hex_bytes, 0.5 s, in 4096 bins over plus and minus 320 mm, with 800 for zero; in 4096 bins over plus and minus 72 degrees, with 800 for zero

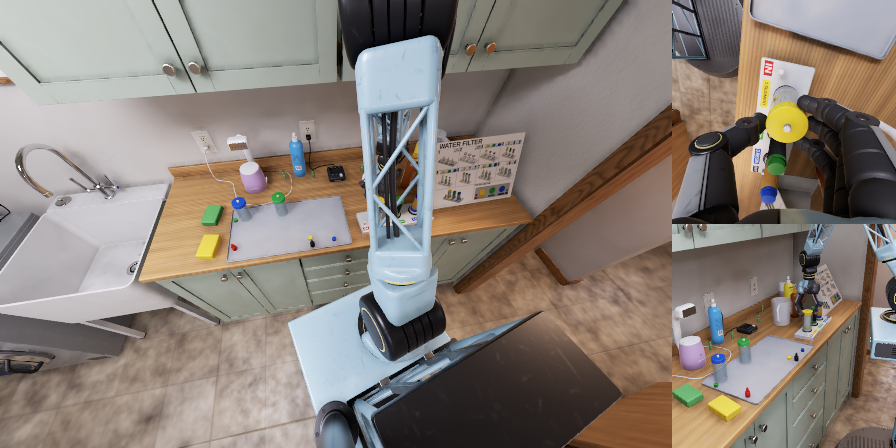R 175 692 605, 0 100 1, -36 0 93, 50, tips 0 -33 175, 30 25 176, 0 40 179, -30 25 176. Camera 1733, 0 81 58, 100 0 0

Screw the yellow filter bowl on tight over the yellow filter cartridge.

8188128017F8809DD9C5C8007F5807800800800800800800800800800
